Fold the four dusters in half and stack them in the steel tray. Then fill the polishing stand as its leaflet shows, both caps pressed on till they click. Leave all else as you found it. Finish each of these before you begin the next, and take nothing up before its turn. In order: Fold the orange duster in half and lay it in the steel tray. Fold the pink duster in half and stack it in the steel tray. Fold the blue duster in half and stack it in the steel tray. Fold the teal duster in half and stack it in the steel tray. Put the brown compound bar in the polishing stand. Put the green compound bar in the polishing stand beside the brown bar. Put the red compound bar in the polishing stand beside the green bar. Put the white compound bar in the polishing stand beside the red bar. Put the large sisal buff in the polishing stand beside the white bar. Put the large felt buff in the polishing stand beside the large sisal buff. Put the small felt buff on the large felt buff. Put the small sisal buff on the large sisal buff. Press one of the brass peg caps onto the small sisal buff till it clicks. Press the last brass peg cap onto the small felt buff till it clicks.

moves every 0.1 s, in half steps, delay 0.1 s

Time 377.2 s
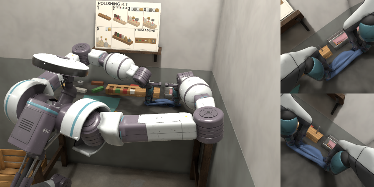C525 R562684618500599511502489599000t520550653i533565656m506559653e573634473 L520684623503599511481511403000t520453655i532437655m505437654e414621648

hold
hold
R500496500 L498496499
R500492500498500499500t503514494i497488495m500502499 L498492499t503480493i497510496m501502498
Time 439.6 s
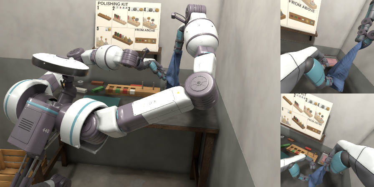C525 R556597607480598502511500599000t520550654i530561654m506561655e565602482 L539637609576564491488500401041t521473653i530411655m506412654e406629654

hold
hold
hold
hold
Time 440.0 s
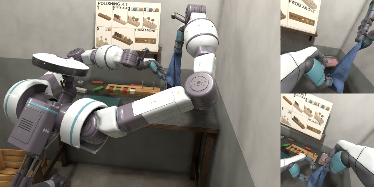C525 R556597607480598502511500599000t520550654i530561654m506561655e565602482 L539637609576564491488500401041t521473653i530411655m506412654e406629654

hold
L496502500
L490504502501500498500
L485502503500500496500
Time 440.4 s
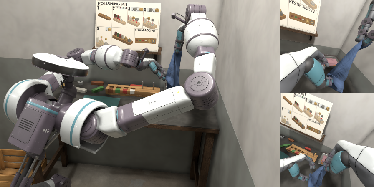C525 R556597607480598502511500599000t520550654i530561654m506561655e565602482 L538637609576564491488500401041t521473653i530411655m506412654e406629654

L480500503500500496500
L476500503500500496500
L476502503499500493500
L479502502499500493500e478508507
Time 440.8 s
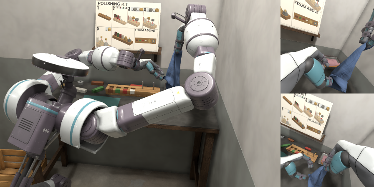C525 R556597607480598503511500599000t520550654i530561654m506561655e565602482 L534637610578561491489500401041t521473653i530411655m506412654e402631656

L483504502499500493500e478506507
L484506501
L485512499500500496500
L487518500498500495500
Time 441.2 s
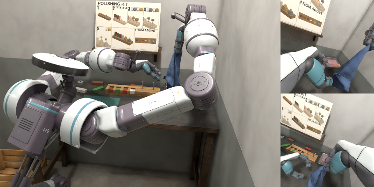C525 R556597607480598502511500599000t520550654i530561654m506561655e565602482 L530638610581558491489500401041t521473653i530411655m506412654e397634657

L489524499498500495500
L492524498500500496500
L493522496500500496500
L495518497
